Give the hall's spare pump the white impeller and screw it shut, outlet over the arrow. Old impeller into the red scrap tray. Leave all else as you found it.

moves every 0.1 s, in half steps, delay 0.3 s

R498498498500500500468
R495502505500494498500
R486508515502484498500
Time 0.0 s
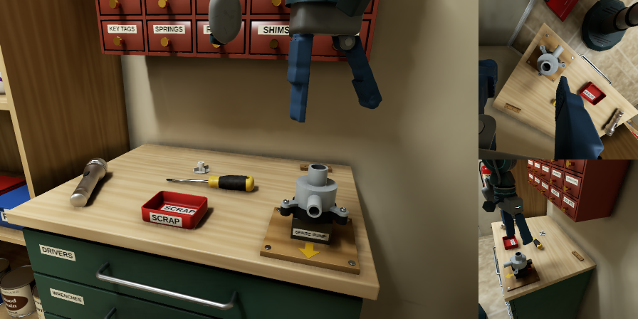C520 R523523354500600500401500487090e467411292

R474524535505462497500
R462540557506436493500
R452556573509424490500
R447562580509422490500
R447566580507424489500
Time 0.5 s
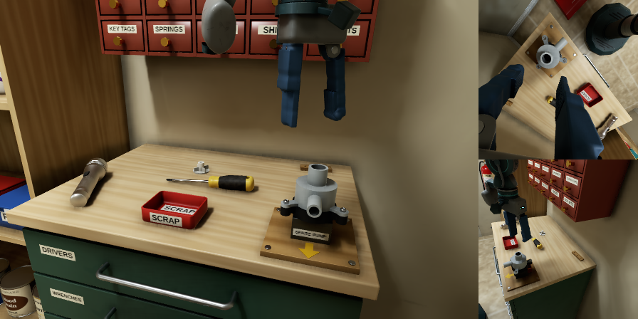C520 R519527359502600502405502467058e466412294

R449566581507426489500
R451568579507428489500
R452570573507428489500
R462562559506444491500
R475544539506466493500
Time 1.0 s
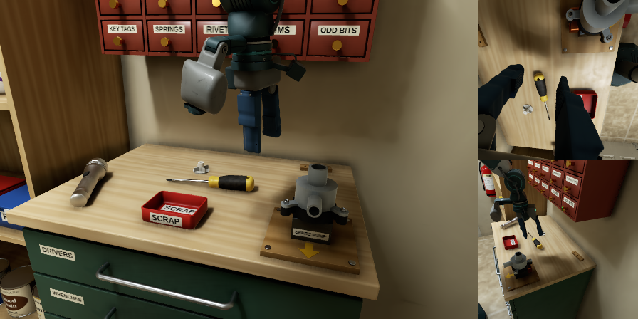C520 R506545381507599510449512415058e463421307

R487522520505486497500
R495506505502496498500
hold
hold
hold
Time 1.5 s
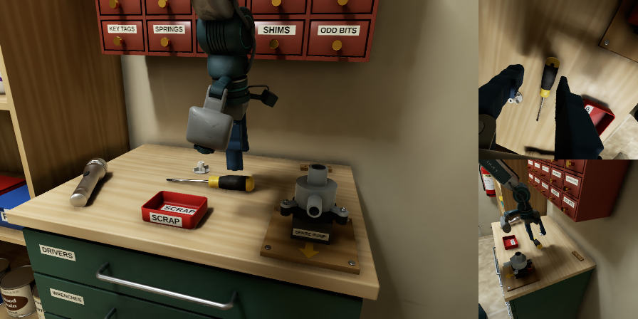C520 R499557393508598516483517403058e461431317

hold
hold
R497494495
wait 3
R498508500500500500487
R500520502
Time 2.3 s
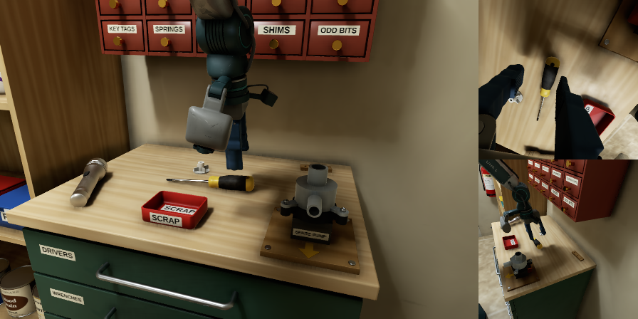C520 R499557393508598516483517403058e461430317

R501540504
R501552506
R501552506
R501542504
R500526500
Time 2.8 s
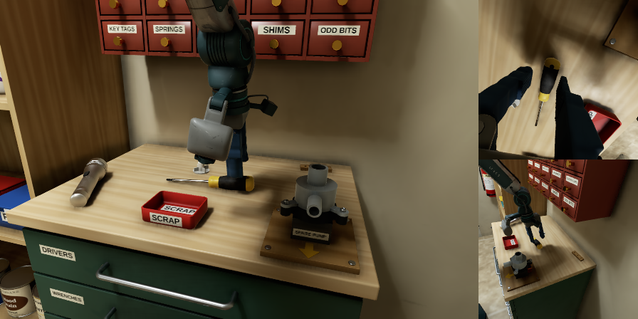C520 R500565394508598516483517403045e462436321

R498512500
R500502502
R500498502
hold
R498496500
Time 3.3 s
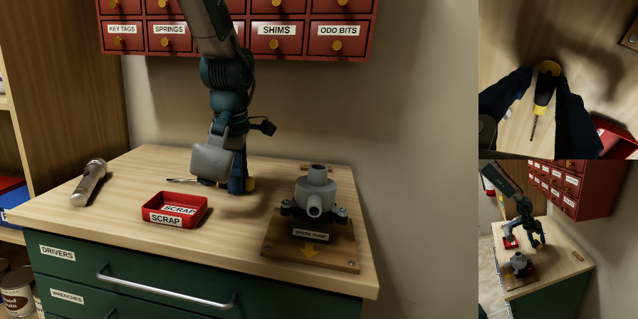C520 R500572395508598516483517403045e463441323

R498496500500498500460
R498496500500498500460
R498496498500500500460
R499498496500500500468
hold
hold
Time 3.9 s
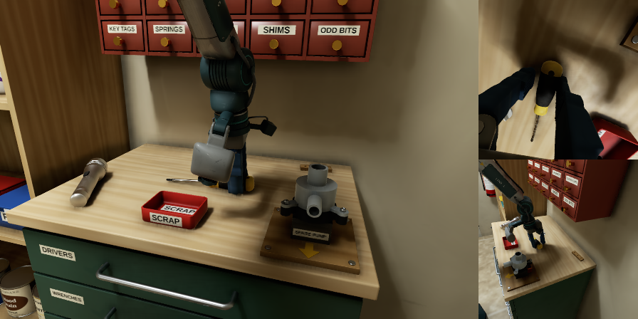C520 R500572396508598516484517403032e464441324

R498496498
hold
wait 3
R497488497502502502500
R495476495499508504500
R492460490494526515500
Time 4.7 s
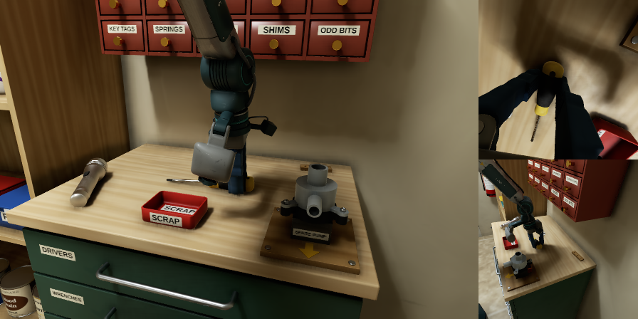C520 R500572395508598516484517403031e464442324

R485452486489548528500
R478450481485566540500
R468452476480578545500
R459458474475582548500
R451462472472582549500
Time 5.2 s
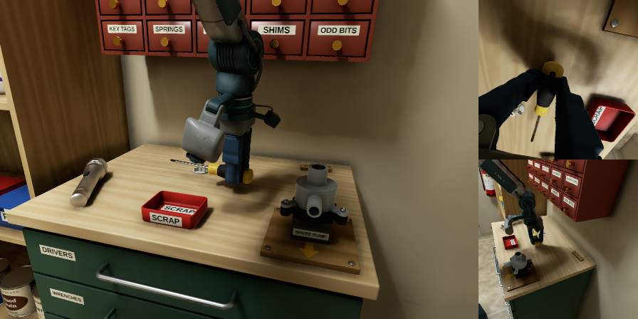C520 R498564394497599510459508409031e464439322

R447466471470580551500
R443468471468578550500
R438468474466576552500
R435466479463576553500
R438464486461572553500
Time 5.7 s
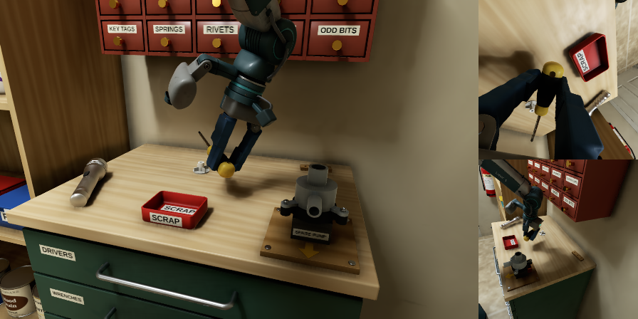C520 R487555387460592502414464463031e470440319

R438460492461570555500
R438456500460566557500
R441452507459564560500
R445450516457560562500
R452448522457558564500
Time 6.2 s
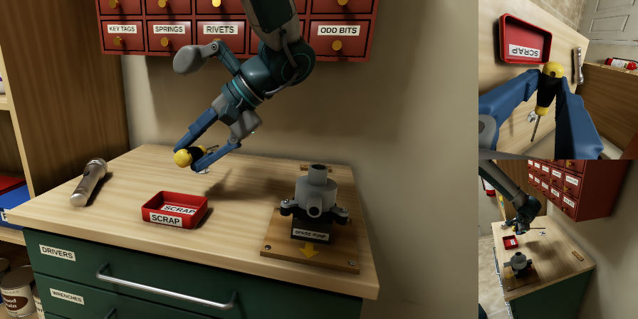C520 R471546384427567512440428535031e475441317

R457448525458554566500
R461450528460552567500
R467456529464548570500
R471462528465544572500
R480474524468540575500
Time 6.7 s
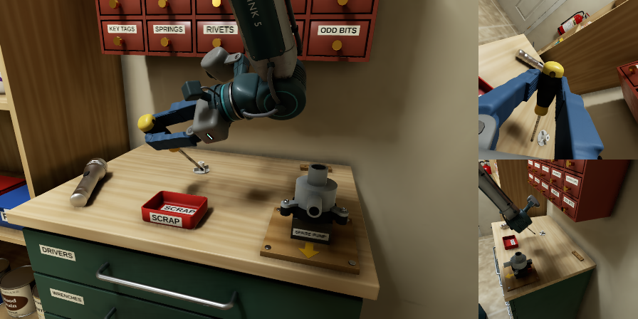C520 R458533390412529537512438577031e478442315

R488484518473534574500
R495494511480526559500
R497498503489518539500
R498498500496508519500
hold
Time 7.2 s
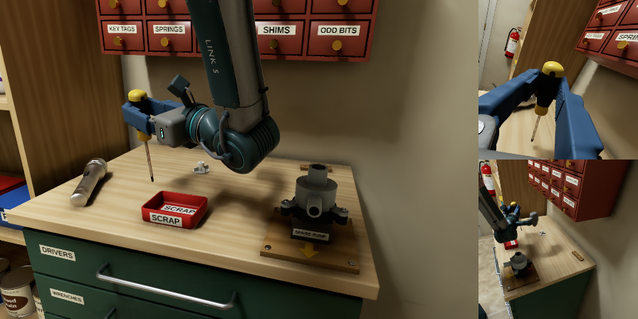C520 R453527396425490565566489574031e477447319

hold
hold
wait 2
R498500498
R498506498
R499512496497500497500
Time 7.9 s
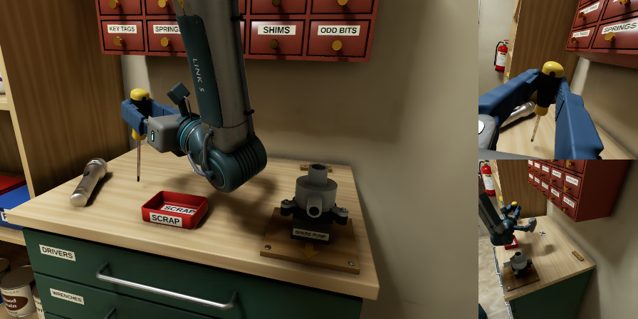C520 R453527397430483569571500571031e477451321

R502514492494502492500
R507514485485502484500
R513512480475500476500
R518510477468498468500
R520516476465498465500
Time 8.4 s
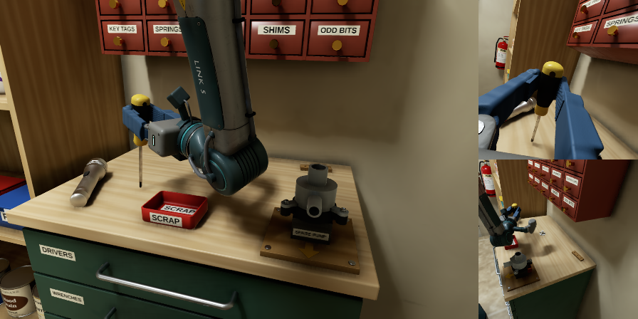C520 R454530396430490571571500570031e478449320

R520522474463500463500
R520526474461500462500
R518530473462500460500
R518534473462500460500
R516536475460498460500
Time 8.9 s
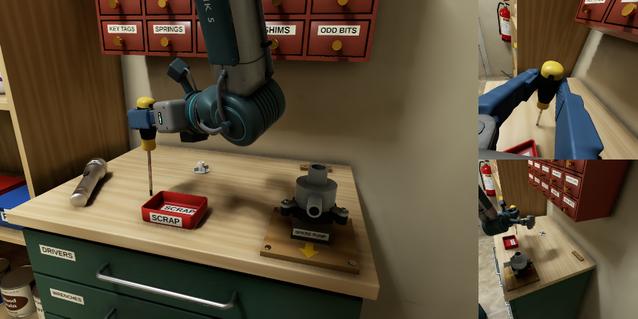C520 R459532391431524569571500571031e475435311

R516538477460498460500
R513540478462500460500
R513542478464500461504
R508540483469500466500
R504534491475500474490
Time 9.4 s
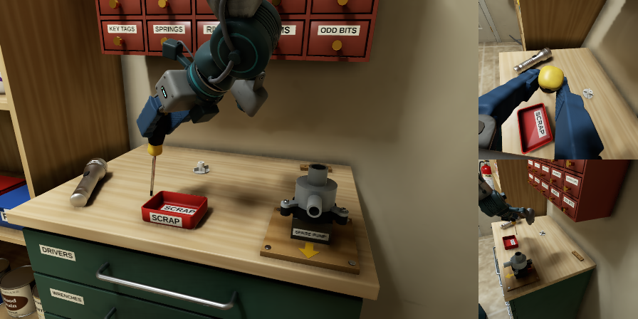C520 R465535385444562555570501571031e468421304

R504512493481504483500
R515478487485508493500
R544444467479522501500
R569426448469534509500
R588424440463542508500
